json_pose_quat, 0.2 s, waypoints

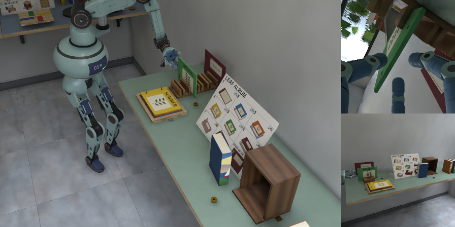R 503 227 93, 87 -47 -13, 48 88 1, 33, tips 0 -24 147, 21 12 147, -22 13 147. Base. Camera 1644 -1312 1198, -49 63 -61, 79 61 0
{"arm": {"position": [0.503, 0.227, 0.093], "rotation": [0.639, 0.188, 0.729, -0.157], "gripper": 0.033, "thumb": [0.000, -0.024, 0.147], "index": [0.021, 0.012, 0.147], "middle": [-0.022, 0.013, 0.147]}, "base": [0.000, 0.000, 0.000]}

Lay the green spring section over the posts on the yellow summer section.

{"arm": {"position": [0.528, 0.213, 0.089], "gripper": 0.018, "thumb": [0.000, -0.016, 0.147], "index": [0.013, 0.007, 0.147], "middle": [-0.016, 0.009, 0.147]}}
